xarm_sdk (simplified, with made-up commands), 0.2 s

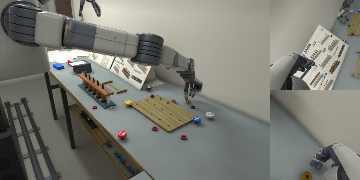R 752 -268 44, 0 0 -100, 99 16 0, 35, tips 15 22 124, 24 72 125, 6 72 125, -10 40 66, -21 39 60. L 511 377 432, 0 0 -100, -77 64 0, 96, tips 15 12 123, 21 -106 124, 4 -106 125, -13 -107 122, -28 -104 102. Base. Camera -28 -844 509, 54 73 -42, 81 -59 -1
right.set_servo_cartesian([752.2, -267.7, 43.6, -180.0, 0.0, 99.2])
right.set_gripper_position(312)
right.move_thumb(15.2, 21.8, 124.3)
right.move_index(23.6, 72.1, 125.0)
right.move_middle(6.4, 72.1, 125.2)
right.move_ring(-9.9, 40.1, 66.0)
right.move_little(-21.4, 39.2, 59.8)
left.set_servo_cartesian([510.6, 376.9, 432.3, 179.9, 0.1, -130.0])
left.set_gripper_position(850)
left.move_thumb(15.1, 12.0, 123.1)
left.move_index(21.1, -105.7, 124.2)
left.move_middle(4.0, -106.2, 125.3)
left.move_ring(-12.5, -106.9, 121.6)
left.move_little(-28.1, -104.4, 102.2)
base.move(0.0, 0.0, 0.0)

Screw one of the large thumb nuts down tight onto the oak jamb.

right.set_servo_cartesian([752.2, -267.7, 35.6, -179.9, 0.0, 99.2])
right.set_gripper_position(308)
right.move_thumb(15.3, 21.7, 124.3)
right.move_index(23.7, 71.4, 125.8)
right.move_middle(6.4, 72.3, 124.6)
right.move_ring(-9.7, 40.2, 66.6)
right.move_little(-21.0, 38.5, 59.3)
left.set_servo_cartesian([510.8, 377.0, 432.1, 179.9, 0.1, -130.0])
base.move(0.0, 0.2, 0.0)
